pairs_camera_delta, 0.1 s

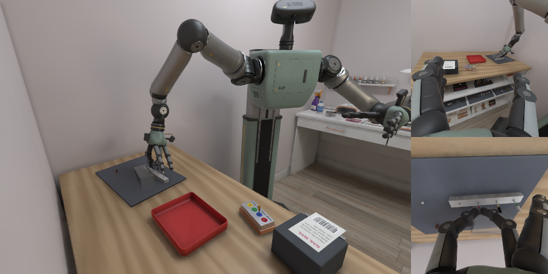R -228 118 871, -14 99 3, 77 13 -63, 0, tips 0 -10 145, 23 95 135, 0 8 147, -23 95 136. L 546 -53 684, -96 16 -21, -25 -37 89, 126, tips 0 76 145, 23 -74 147, 0 -74 147, -23 -74 147. Base. Camera 453, -1 -94 -33

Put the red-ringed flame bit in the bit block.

R: position x=+0 y=+0 z=+0 grip=-1 thumb thumb_x=+0 thumb_y=+7 thumb_z=-3 index index_x=+0 index_y=-6 index_z=+4 middle middle_x=+0 middle_y=-10 middle_z=-4 ring ring_x=+0 ring_y=-5 ring_z=+4 | L: position x=+0 y=+0 z=+0 rotation rx=-0.1 ry=+0.0 rz=+0.0
